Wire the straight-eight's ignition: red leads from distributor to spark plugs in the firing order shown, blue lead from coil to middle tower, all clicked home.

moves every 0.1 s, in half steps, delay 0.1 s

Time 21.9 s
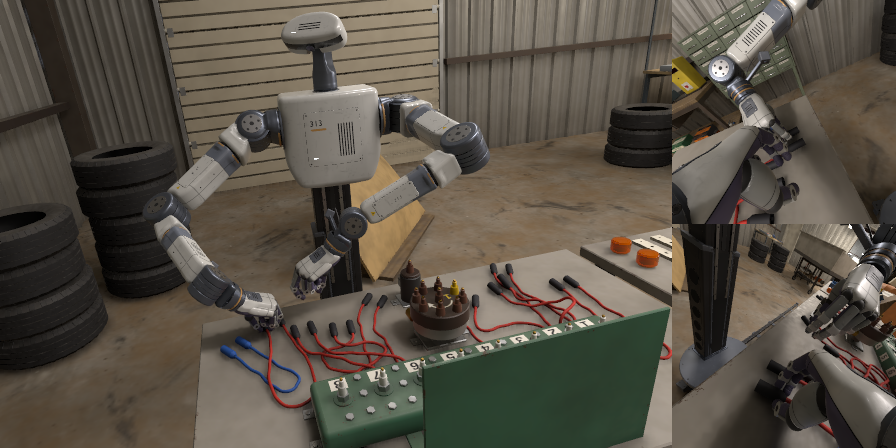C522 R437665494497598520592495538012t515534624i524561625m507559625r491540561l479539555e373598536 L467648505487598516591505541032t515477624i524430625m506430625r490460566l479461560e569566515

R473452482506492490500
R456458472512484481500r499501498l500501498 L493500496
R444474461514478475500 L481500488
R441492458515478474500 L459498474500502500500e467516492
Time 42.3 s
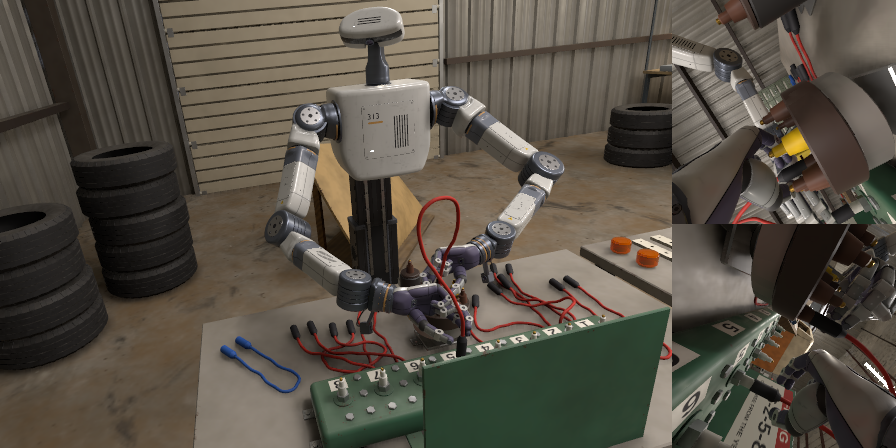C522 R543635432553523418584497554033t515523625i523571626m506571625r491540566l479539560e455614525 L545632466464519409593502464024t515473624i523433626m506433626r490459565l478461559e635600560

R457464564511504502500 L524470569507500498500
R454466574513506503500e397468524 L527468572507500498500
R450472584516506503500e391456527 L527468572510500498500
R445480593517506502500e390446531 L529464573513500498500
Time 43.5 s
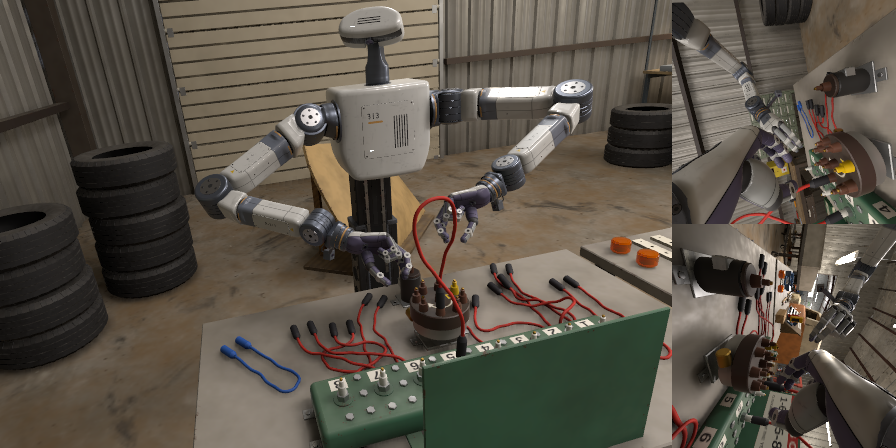C522 R520628479539554426591486538033t515523625i523571626m506571625r491540566l479539560e409590541 L559612493469555423594504465024t515473624i523433626m506433626r490460566l479461560e656553566

R508506560540518506500 L520480507543498487500e459380474
R514508550540518506500 L520490504542498486500e454398473
R521510543542518507500 L521504503543498487500e451420470
R528510538542518507500 L521514503543500487500e451440468
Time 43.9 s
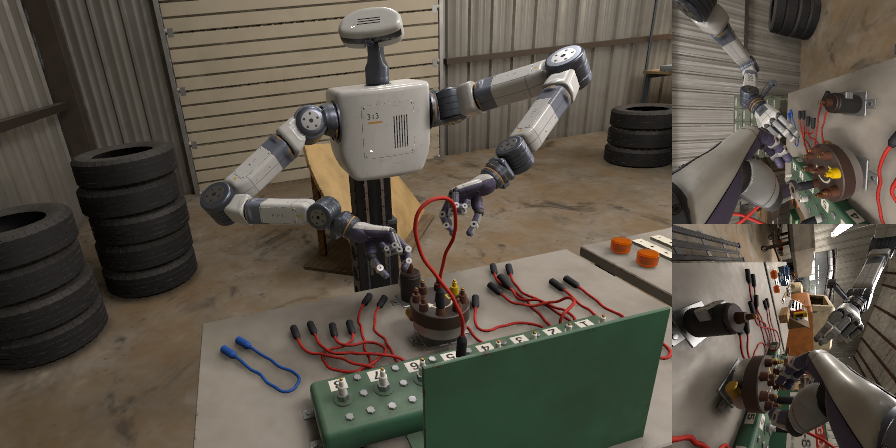C522 R522630491528575440596481521033t515523625i523570626m506571625r491540566l479539560e411599546 L563610496476579443594506467024t515473624i523433626m506433626r490460566l479461560e647528560

R532510536542518507500 L521528503543500487500e457468464
R533510532540516506500 L520540504543500487500e465496461
R534510528540516506500 L519558506543498487500e473522458
R537512525540516506500 L519572506543500487500e477546453
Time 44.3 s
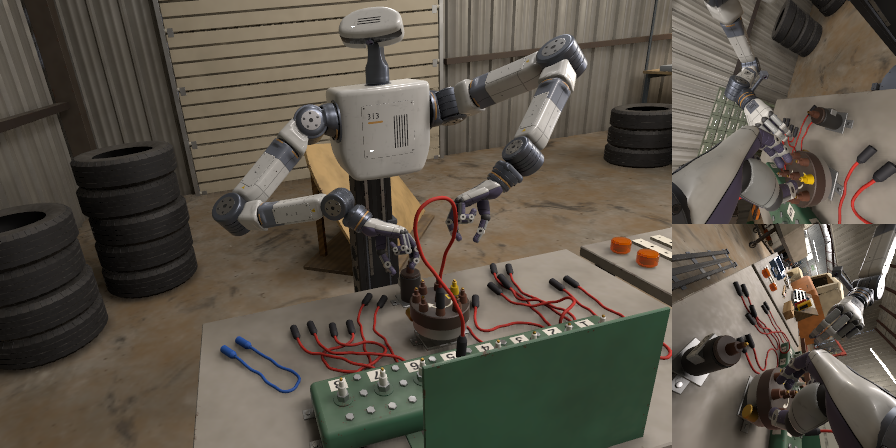C522 R527632498521588457598481507033t515523625i523570626m506571625r491540566l479539560e417605544 L567616497482592464595506469024t515473624i523433626m506433626r490460566l479461560e641524555

R540512522542518507500 L520586504542500486500e480564453
R541514520542516507500 L521596503540500488500e482582454
R542512519542516507500 L520604504542498489500e480600456
R541514517539516507500 L516604503542498489500e478608462
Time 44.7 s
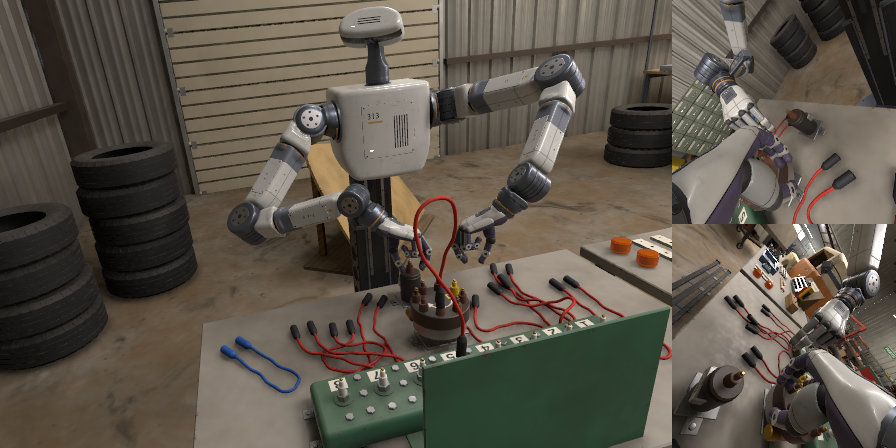C522 R535635503513597481598485491033t515523625i523570626m506571625r491540566l479539560e428611539 L571633499491599491596506471024t515473624i523433626m506433626r490460566l479461560e636535546

R541512517539516507500 L510594501537500488500e471608464
R536512516536516505500 L504580498533500489500e465600470
R529510512529512504500 L503560497526500491500e469576481
R519508509519508503500 L501544498518498495500
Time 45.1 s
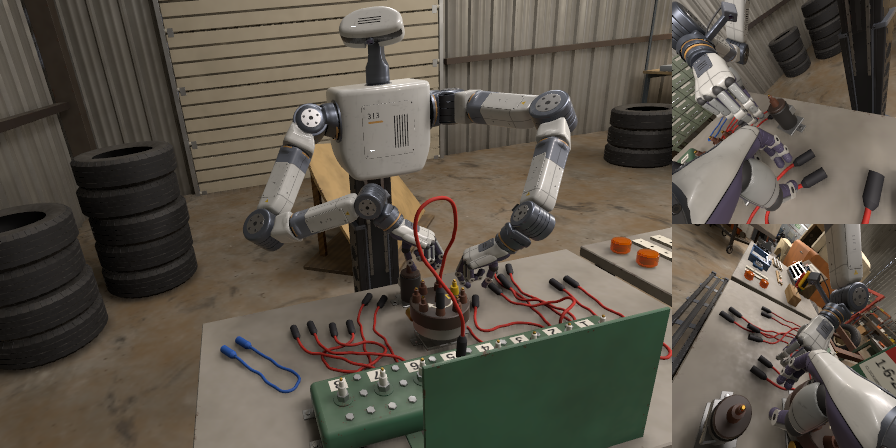C522 R542637507509599505597492478033t515523625i523570626m506571625r491540566l479539560e439615534 L574650500498599516596506473024t515473624i523433626m506433626r490460566l479461560e631556539

R510502504509504502500 L498522499508500497500
hold
hold
hold
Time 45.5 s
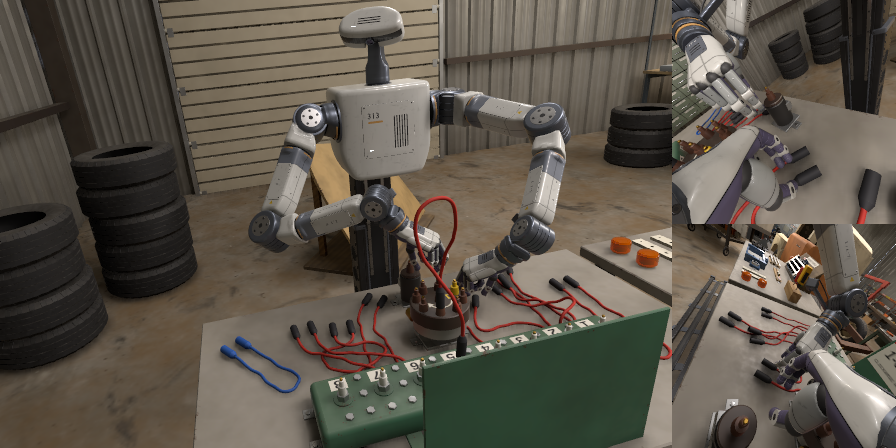C522 R544638508508599510597495475033t515523625i523570626m506571625r491540566l479539560e443616533 L574655500501598522596505473024t515473624i523433626m506433626r490460566l479461560e627563537

L503514505t500502500i500498500m500498500
L505530512
L507542514500502500500t500502500
L505544510
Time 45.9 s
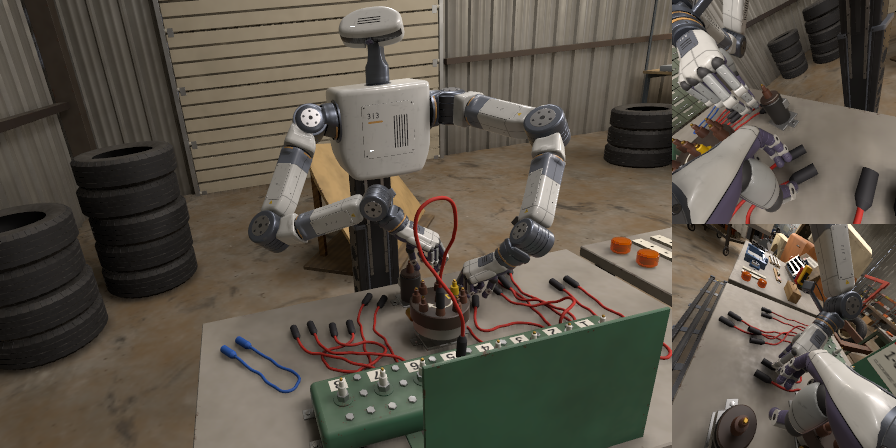C522 R544638507508599510597495475033t515523625i523570626m506571625r491540566l479539560e443616533 L574658502501598521596505473028t515474624i523432626m507432626r490460566l479461560e627564538

L502540504
L500532503
L500518500
L499508502
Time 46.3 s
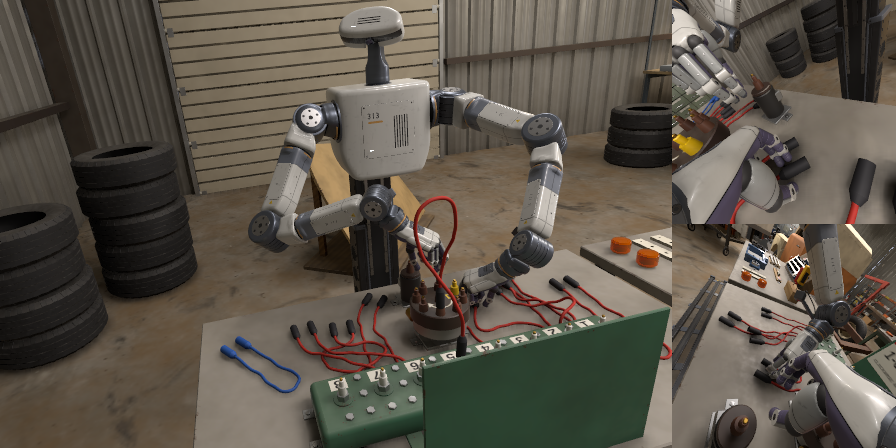C522 R544638507508599510597495475033t515523625i523570626m506571625r491540566l479539560e443616533 L575665502501598521596505472028t515475624i523431626m507432626r490460566l479461560e626569538

Lm500499500
hold
hold
hold
